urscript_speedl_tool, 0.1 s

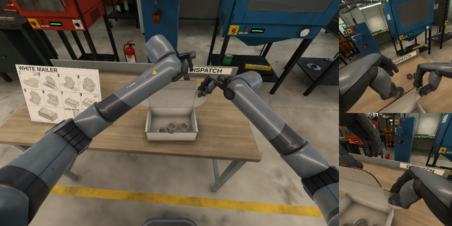R 146 469 527, -59 81 5, 2 -5 100, 10, tips 17 28 125, 24 51 125, 6 57 125, -14 58 121. L 79 372 532, 39 92 8, -16 15 -98, 43, tips 17 -18 124, 26 -77 125, 6 -78 125, -15 -78 121. Base. Head 0 50. Camera 1465, 0 77 64, 100 0 0

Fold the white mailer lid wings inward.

speedl(in_tool([0.000, 0.000, 0.000, 0.00, 0.00, 0.00]), a=5) # right
rq_move(255) # right
set_thumb([0.000, 0.000, 0.000]) # right
set_index([0.000, 0.000, 0.000]) # right
set_middle([0.000, -0.015, 0.000]) # right
set_ring([0.002, -0.018, 0.001]) # right
speedl(in_tool([-0.015, 0.086, 0.055, 0.00, 0.00, 0.00]), a=5) # left
rq_move(135) # left
set_thumb([0.000, 0.000, 0.000]) # left
set_index([0.000, 0.000, 0.000]) # left
set_middle([0.000, 0.000, 0.000]) # left
set_ring([0.000, 0.000, 0.000]) # left
set_base([0.000, 0.000, 0.00])
set_head([0.00, 0.00])
